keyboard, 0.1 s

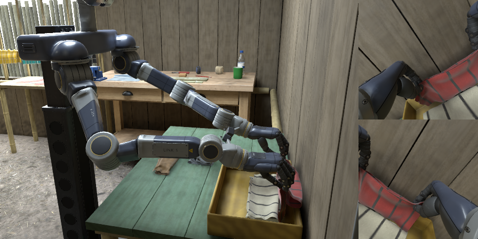R 289 452 789, 55 84 -2, 82 -54 -17, 1, tips 14 38 124, 20 51 126, 4 57 124, -13 50 121, -28 51 109. L 341 454 973, 49 83 -25, -79 55 26, 0, tips 15 -38 124, 18 -53 126, 5 -53 124, -13 -47 121, -28 -50 109. Base. Camera 580, -1 30 95, 100 2 0

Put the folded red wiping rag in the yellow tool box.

R> a5 f4 w1 j1 x1 L> a5 f4 w1 j1
